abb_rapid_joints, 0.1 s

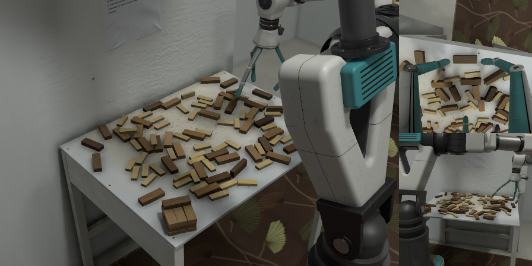R joints 101 71 -103 73 -82 71 25, 603 -495 49, -1 7 -100, -91 42 4, 145, tips 0 -49 199, 43 24 199, -119 69 177. Torso joints 141. Base. Camera -222 681 881, 55 -59 -59, -73 -69 1
MoveAbsJ [101.3,70.6,-103.4,72.6,-82.2,71.3,25.1], vmax, fine, tool0;
g_MoveTo 144.9;
Set_thumb [0.0,-49.5,199.2];
Set_index [42.8,24.3,199.4];
Set_middle [-119.2,69.3,177.0];
Set_torso [141.4];
Set_base [0.0,0.0,0.0];

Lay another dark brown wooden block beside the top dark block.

MoveAbsJ [100.4,70.1,-103.6,72.0,-82.0,70.4,24.8], vmax, fine, tool0;
Set_index [43.2,24.6,200.1];
Set_middle [-119.0,69.3,177.1];
